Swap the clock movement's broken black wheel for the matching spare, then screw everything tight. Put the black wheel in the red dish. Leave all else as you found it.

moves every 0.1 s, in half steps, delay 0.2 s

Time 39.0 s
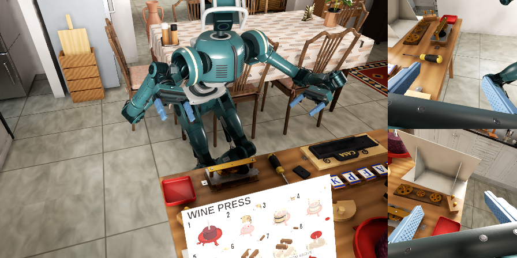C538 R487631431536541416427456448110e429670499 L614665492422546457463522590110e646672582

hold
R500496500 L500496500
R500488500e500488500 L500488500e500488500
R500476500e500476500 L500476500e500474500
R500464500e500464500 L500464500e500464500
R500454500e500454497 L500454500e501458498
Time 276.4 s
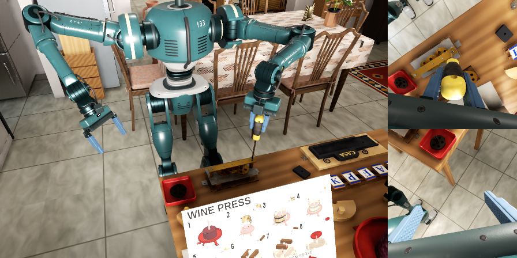C538 R423663440545586476451501413110e360569496 L555648437500600499582500443033e599589498

L503506502501610498500e500502500
L503506502501610498500
L503506500501608498500
L504506501501610498500e500502500
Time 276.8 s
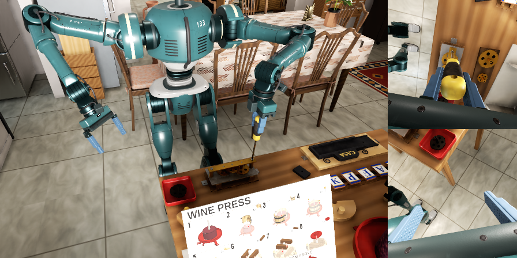C538 R423663440545586476451501413110e360569496 L555648438500600499519499402033e600589498

L502506501500610497500
L505506504498608499500
L506506499500608500500e500500500
L504506498501610498500
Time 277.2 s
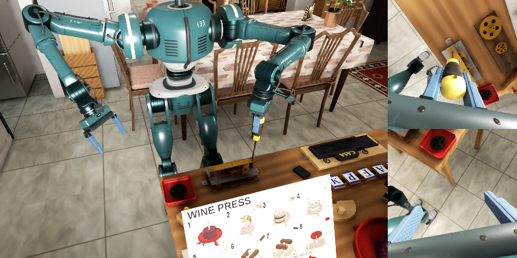C538 R423663440545586476451501413110e360569496 L555648438500600499444499417033e600589498

L501506498500608497500
L504504501498600499500
L503496500498552499500
L503488500498494499500e500490500
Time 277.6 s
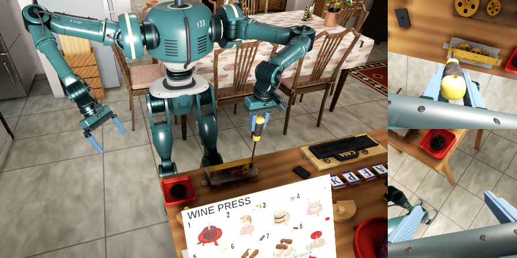C538 R423663440545586476451501413110e360569496 L555648438499600500402499479033e600589498

L501486498500438497500e498488499
L500492503498404499500e498488499
L499500502500388500500
L498498499500386500500
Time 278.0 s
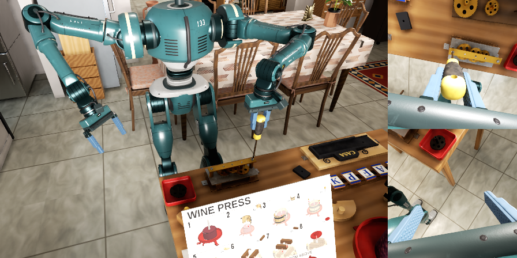C538 R423663439545586476451501413110e360568496 L555646438500600500406500465033e600588498

L498500499500386500500
L498500499500386500500e498492499
L500500500500384500500
L500498500500386500500
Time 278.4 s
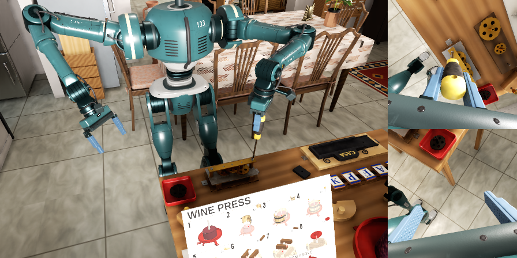C538 R423663439545586476451501413110e360569496 L555646438500600499462499407033e600588498

L500500500500386500500
L498500496501384498500
L500500497501386498500e497490498
L501500498500386500500
